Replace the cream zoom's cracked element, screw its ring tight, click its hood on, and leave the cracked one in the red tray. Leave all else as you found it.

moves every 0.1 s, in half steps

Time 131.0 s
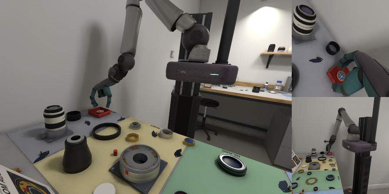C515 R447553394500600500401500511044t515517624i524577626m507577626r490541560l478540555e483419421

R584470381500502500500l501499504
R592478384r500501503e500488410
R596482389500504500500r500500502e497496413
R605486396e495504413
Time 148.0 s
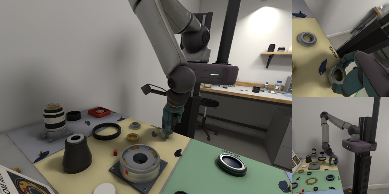C515 R522566363499599490507510599044t515516624i524575625m506575625r490540562l479539556e482438363

R489444501500456500500r500500497l500500498
R477428499500428500500r500500497l500501498
R463422497500406500500
R453424496499396502500r500501497l500501498
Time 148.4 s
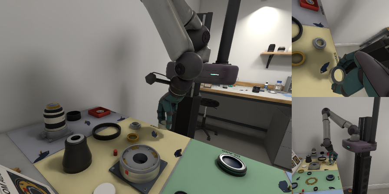C515 R518555363504599490471511595044t515515624i524575625m506575625r491540559l479540554e486429365

R443432495499392502500
R434440497499390502500e537422551
R426446494500390500500r499501499l500501498e534426567
R422452495502390501500e531430576
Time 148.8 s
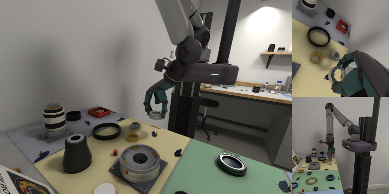C515 R508546361509599493423511563044t515515624i524575625m506575625r490541557l478541551e492416372

R420458495501390502500
R418462496499390502500t501523496r500502499
R416466495499390502500
R414468493499388502500
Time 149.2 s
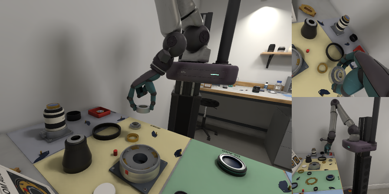C515 R495540360511599499401511509044t515515625i524575625m506575625r490543556l478542551e498406386

R412470494499388502500e532458602
R410472494499388502500e523470603
R409476495499390502500e512486606
R407478495500390500500e497502606
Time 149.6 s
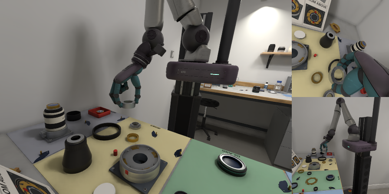C515 R481536358509599505413511452044t515515625i524575625m506575625r490543556l478542551e502400401

R407482497500390500500
R407482497500390500500
R404486498499390502500
R404486500499390502500
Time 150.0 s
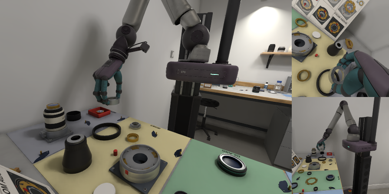C515 R467534357505599510455511411044t515515625i524575625m506575625r490543556l478542551e498404417

R404488498499390502500
R406490499500390500500
R409492497498390499500
R411494498498390499500
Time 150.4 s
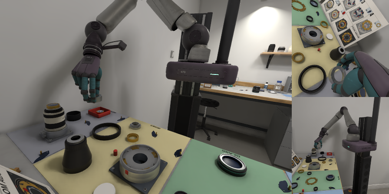C515 R452532356498599511513511401044t515515625i524575625m506575625r490543556l478542551e487416428

R413494497500390500500
R416496495500390500500
R418496494500390500500
R420498495501390498500
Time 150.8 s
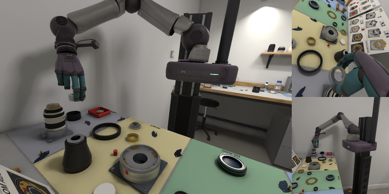C515 R438532355493599507566510425044t515515625i524575625m506575625r490543556l478542551e475432425

R424500496500390500500
R428502497502390501500
R434504499502390501500
R438504498502390501500
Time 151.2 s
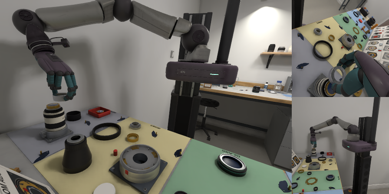C515 R426533354489599502596511475044t515515625i524575625m506575625r490543556l478542551e467446411

R446506498502388501500
R457508497502392501500
R471514500502408501500
R484518499502430501500
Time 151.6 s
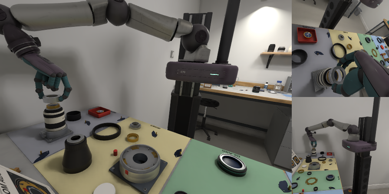C515 R419535353490599496595511529044t515515625i524575625m506575625r490543556l478542551e465454396

R493514502502458501500
hold
hold
R502500501
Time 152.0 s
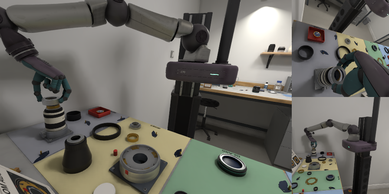C515 R419536353490599496591510541044t515515625i524575625m506575625r490543556l478542551e466455392

R502498501500498500500
hold
R502498501
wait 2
R506500502
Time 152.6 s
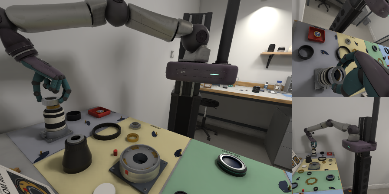C515 R419536353491599496590510542044t515515625i524575625m506575625r490543556l478542551e466456392

R507504504
R507512504
R505520504
R504524501
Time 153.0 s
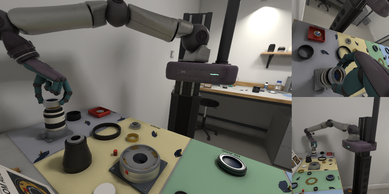C515 R419539353491599496590510542044t515515625i524575625m506575625r490543556l478542551e465456392

R504522501
R504516501
R503512503500502500500
R502508501500510500500
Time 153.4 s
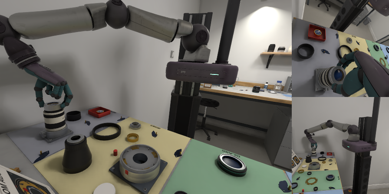C515 R419541353491600496590510541044t515515625i524575625m506575625r490543556l478542551e465458392

R502504501500522500500
R502502499499540502500
R502502499499562502500
R502502499499592502500
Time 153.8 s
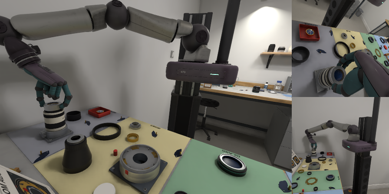C515 R419541353490599498597510521044t515515625i524575625m506575625r490543556l478542551e465458394

R501502496499618502500e496494574
R501502496498638501500
R499502496498646499500
R499502496498650499500
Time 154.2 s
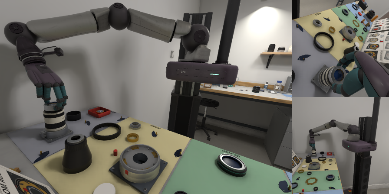C515 R419541353490599505588511453044t515515625i524574625m506574625r490543556l478542551e464456406

R499502498498652499500
R499502498498654499500
R498502499498654499500
R498502499498654499500
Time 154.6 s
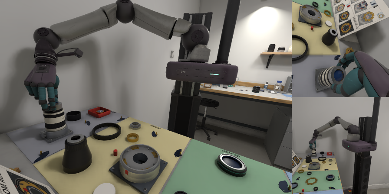C515 R419541353498599511527511404044t515515625i524574625m506574625r490543556l478542551e468445419

R498502501499652502500
R499502502499652502500
R499502502500650500500
R501504504500646500500
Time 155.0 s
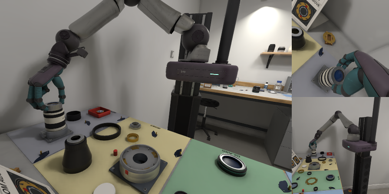C515 R419542352506599510450511414044t513514625i524573625m506574625r490543556l478542551e475429416

R500504506500638500500
R502502507501632502500
R502502507501626502500e584470264
R502502507501624502500t505524495i498490498
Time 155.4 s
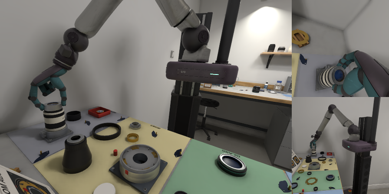C515 R419542353511599503407512466044t513515625i524574625m506574625r490543556l478542551e486417386

R502502507501626502500e604538262
R504502507502632501500
R505500506502640501500
R505500504504646501500
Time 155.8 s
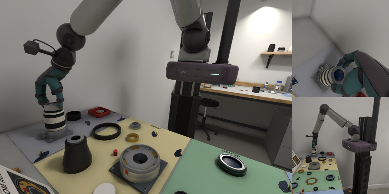C515 R418542354511599495407512534044t517515624i524574625m506574625r490543556l478542551e502424352

R506500502503650503500t500523495
R506500502504652501500
R506500502502652501500
R506500500502652501500
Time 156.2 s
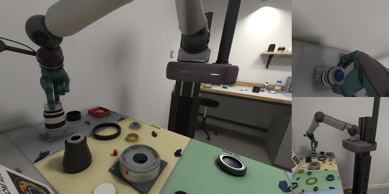C515 R419542354504599490460511591044t515515624i523574625m506574625r490543556l478542551e509444334

R506500500500652500500
R506500500500652500500
R507500498501652498500
R507500498499652498500
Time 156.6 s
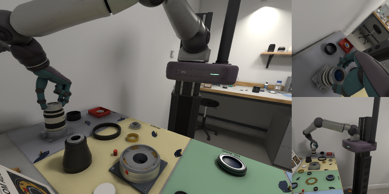C515 R419542354495599491538511592044t514515624i523574625m506575625r490543556l478542551e498456337

R505500497499650498500
R505500497499638498500
R505500497499616498500
R503500497498584499500
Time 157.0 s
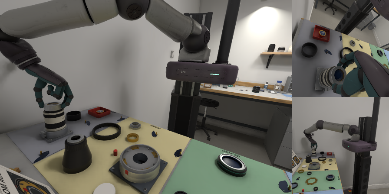C515 R419542354491599496589510545044t514515624i523575625m506575625r490543556l478542551e485461349

R502500499498550499500
hold
hold
hold
